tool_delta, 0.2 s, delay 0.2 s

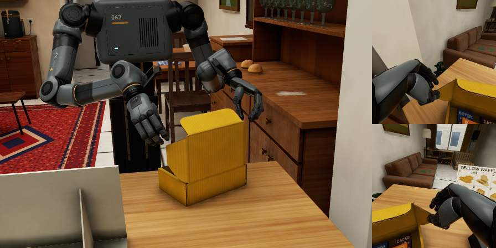R -73 375 1082, 52 85 -6, -5 -4 -100, 15, tips 16 31 123, 25 62 124, 6 64 125, -14 60 121. L 183 377 1257, -14 86 -50, -94 3 33, 13, tips 15 -31 123, 25 -61 124, 6 -61 125, -14 -58 121. Base. Camera 589, -1 30 95, 100 3 0

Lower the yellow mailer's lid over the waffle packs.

R511518492518497469536t500481501i502519500m500516500r498521500 L510482492483497530539t502519500i502480501m500479500r498480501 B500500500
